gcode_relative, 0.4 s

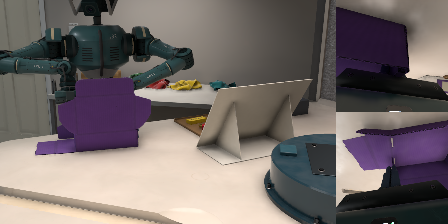R 490 -161 101, 31 2 -95, -7 100 0, 2. L 507 83 21, 51 2 -86, 1 100 3, 11. Base. Camera 2005 -180 542, -93 25 -27, 26 96 -1

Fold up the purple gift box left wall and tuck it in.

T1 G91 G1 X-40.8 Y-5.6 Z-0.6 A-6.2 B3.2 C26.0 S0.3
T2 G91 G1 X-0.8 Y2.5 Z5.1 A0.0 B0.0 C0.0 S0.0
